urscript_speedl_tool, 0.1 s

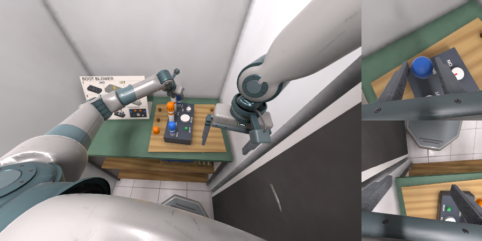R 150 379 194, 0 100 0, -97 0 26, 128. L -16 550 656, 24 83 50, 91 0 -42, 56. Camera 706, 0 78 63, 100 0 0

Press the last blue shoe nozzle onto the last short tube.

speedl(in_tool([0.005, 0.003, -0.002, 0.00, 0.00, 0.00]), a=5) # right
rq_move(0) # right
speedl(in_tool([-0.002, 0.000, -0.006, 0.00, 0.00, 0.00]), a=5) # left
rq_move(142) # left
